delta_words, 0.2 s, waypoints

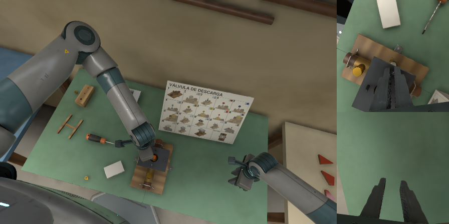R 378 889 133, 0 100 0, 48 0 88, 31. L -26 898 231, 0 100 -1, -37 1 93, 7. Base. Camera 1037, 9 89 45, 100 -10 0

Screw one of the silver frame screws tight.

R right 0 tipaway 0 close 1 L right 1 near 1 ccw 49 tipleft 1 open 9 B500500500
